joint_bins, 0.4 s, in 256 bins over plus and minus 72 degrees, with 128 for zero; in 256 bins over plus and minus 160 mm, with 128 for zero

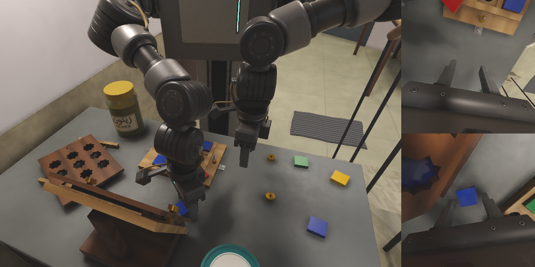R joints 95 -11 -126 55 -62 25 33, 605 -5 16, 0 0 -100, -79 -61 0, 56. L joints 106 17 -113 108 -68 8 79, 485 130 86, 0 0 -100, -98 19 0, 49. Torso joints 653. Base. Camera 913 101 517, -75 -15 -65, -17 98 -4

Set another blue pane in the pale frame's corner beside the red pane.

128 128 128 128 128 128 128 40 128 128 128 128 128 128 128 113 128 128 128 128
